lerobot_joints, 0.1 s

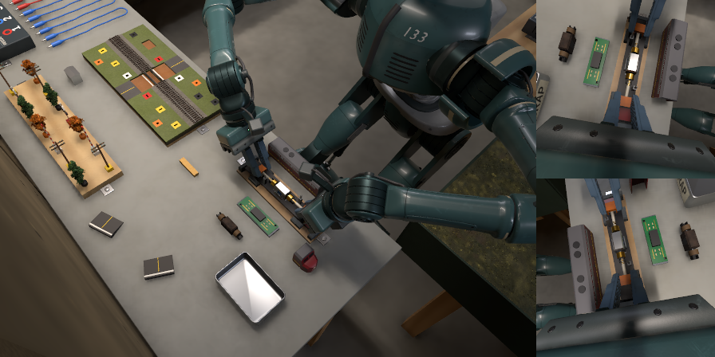R joints 88 20 -86 86 -74 69 -37, 471 53 44, -9 50 -86, 98 18 0, 18. L joints 115 61 -118 110 -62 55 -41, 445 188 44, 10 -49 -86, -98 -18 0, 18. Torso joints 298. Camera 746 473 789, -31 -44 -84, -85 53 4
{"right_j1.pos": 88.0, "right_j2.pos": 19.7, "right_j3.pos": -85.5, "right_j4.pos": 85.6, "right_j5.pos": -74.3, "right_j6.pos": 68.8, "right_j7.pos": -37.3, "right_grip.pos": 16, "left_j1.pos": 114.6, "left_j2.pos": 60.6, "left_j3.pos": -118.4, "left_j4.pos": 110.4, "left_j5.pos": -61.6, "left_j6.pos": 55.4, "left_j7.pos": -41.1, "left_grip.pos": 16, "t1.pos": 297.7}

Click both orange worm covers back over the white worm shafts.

{"right_j1.pos": 88.7, "right_j2.pos": 19.5, "right_j3.pos": -85.3, "right_j4.pos": 85.5, "right_j5.pos": -74.0, "right_j6.pos": 69.6, "right_j7.pos": -36.9, "right_grip.pos": 9, "left_j1.pos": 114.6, "left_j2.pos": 60.5, "left_j3.pos": -118.4, "left_j4.pos": 110.4, "left_j5.pos": -61.6, "left_j6.pos": 55.5, "left_j7.pos": -41.0, "left_grip.pos": 9, "t1.pos": 297.4}
